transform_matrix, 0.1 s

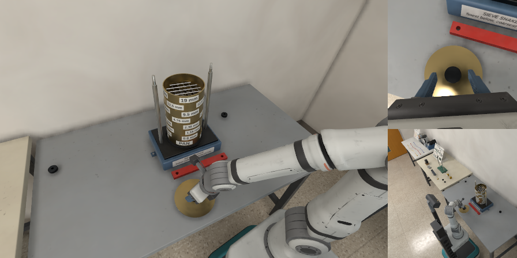R 355 209 816, 39 10 -92, 26 -97 0, 66. Base. Camera 68 422 1489, 59 -40 -70, -53 -85 3
matrix: 0.885 0.258 0.388 0.355 0.237 -0.966 0.101 0.209 0.401 0.002 -0.916 0.816; gripper: 0.066
base: 0.000 0.000 0.000

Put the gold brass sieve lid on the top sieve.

matrix: 0.885 0.257 0.389 0.359 0.236 -0.966 0.102 0.209 0.402 0.002 -0.916 0.795
